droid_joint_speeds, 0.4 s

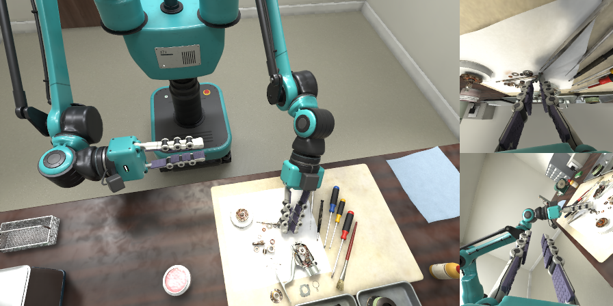R joints 5 63 129 89 95 163, 700 20 993, 0 100 -1, 29 -1 -96, 24. L joints 9 60 128 24 52 -21, 855 226 835, 66 -22 -72, 13 98 -17, 15. Torso joints 101. Camera 960 29 1436, -48 13 -87, 18 98 4

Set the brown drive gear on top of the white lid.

[0.00, 0.00, 0.00, 0.00, 0.00, 0.00, 0.79, -0.01, -0.03, -0.05, -0.03, 0.01, 0.02, 0.94, 0.000]
